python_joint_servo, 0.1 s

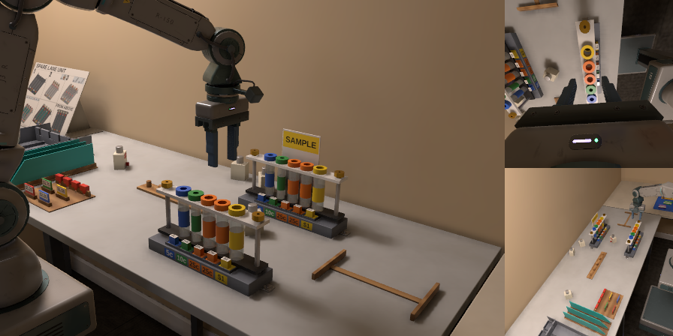R joints 7 11 -20 104 4 66 62, 459 -183 262, 0 0 -100, -100 1 0, 48. Torso joints 541. Base. Camera -259 -829 582, 74 58 -33, 62 -78 2
arm.servo_j([0.129, 0.194, -0.346, 1.819, 0.073, 1.145, 1.078])
arm.gripper.move(0.048)
torso.move(0.541)
base.move(0.000, 0.000, 0.000)

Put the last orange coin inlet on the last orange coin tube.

finish()
